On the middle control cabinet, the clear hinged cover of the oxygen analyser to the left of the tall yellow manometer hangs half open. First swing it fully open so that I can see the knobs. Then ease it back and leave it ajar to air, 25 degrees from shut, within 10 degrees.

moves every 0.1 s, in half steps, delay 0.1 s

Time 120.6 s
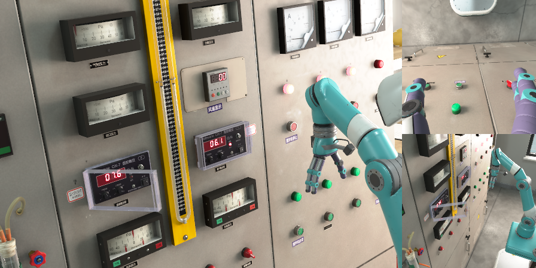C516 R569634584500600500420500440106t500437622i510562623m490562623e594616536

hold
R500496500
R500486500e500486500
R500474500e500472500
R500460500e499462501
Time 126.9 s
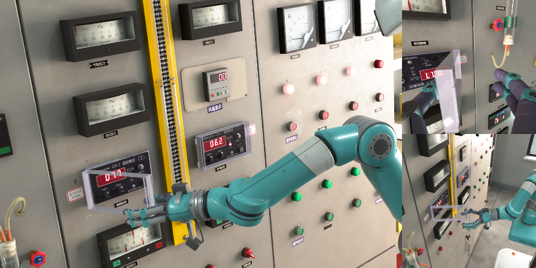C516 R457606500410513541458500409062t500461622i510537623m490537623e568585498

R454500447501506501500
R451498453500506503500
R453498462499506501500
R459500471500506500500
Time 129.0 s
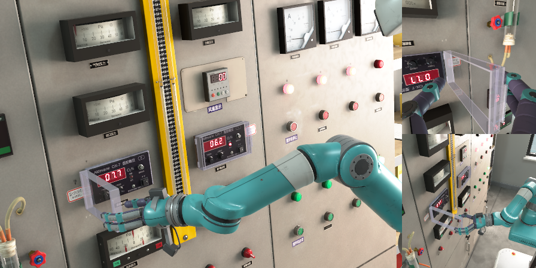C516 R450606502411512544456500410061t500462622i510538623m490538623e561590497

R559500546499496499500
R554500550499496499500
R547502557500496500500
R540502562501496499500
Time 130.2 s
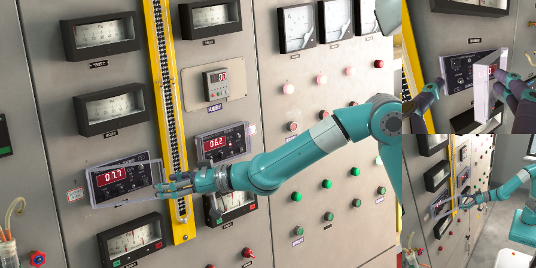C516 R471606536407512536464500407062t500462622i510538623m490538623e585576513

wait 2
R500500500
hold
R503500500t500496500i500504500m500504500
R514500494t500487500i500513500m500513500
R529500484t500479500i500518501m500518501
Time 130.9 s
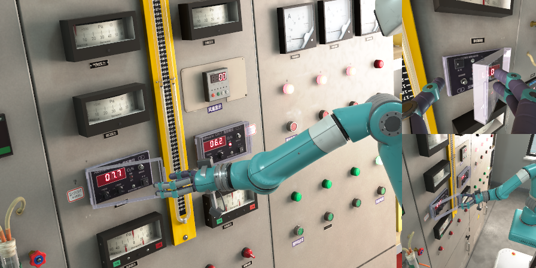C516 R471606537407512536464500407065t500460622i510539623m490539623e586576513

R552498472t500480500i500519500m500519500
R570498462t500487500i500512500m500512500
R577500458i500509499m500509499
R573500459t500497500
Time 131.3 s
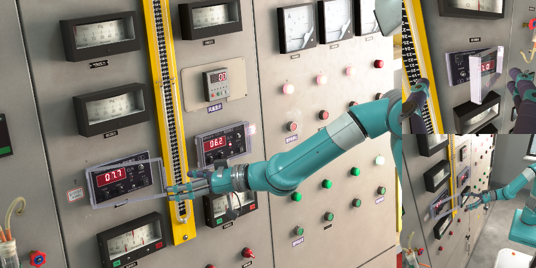C516 R481606531407512536464500407105t500439623i510558624m490558624e595574512

R556500471
R538502481
R518502490
hold
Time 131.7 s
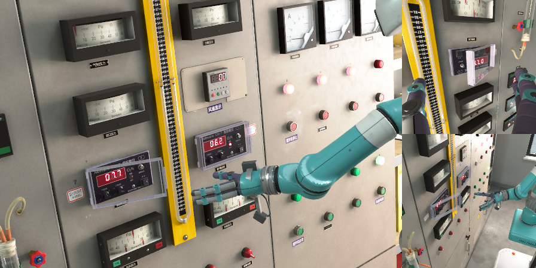C516 R494606524407512536464500407106t500436623i510563623m490563623e606573512

hold
hold
hold
hold
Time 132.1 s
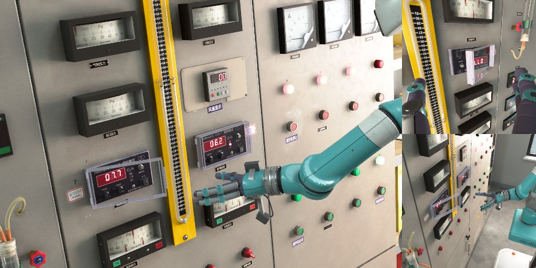C516 R495606524407512536464500407106t500436623i510563623m490563623e607573512

hold
hold
hold
hold
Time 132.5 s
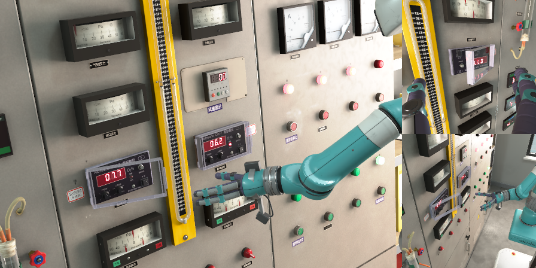C516 R495606524407512536464500407106t500436623i510563623m490563623e607573512

done
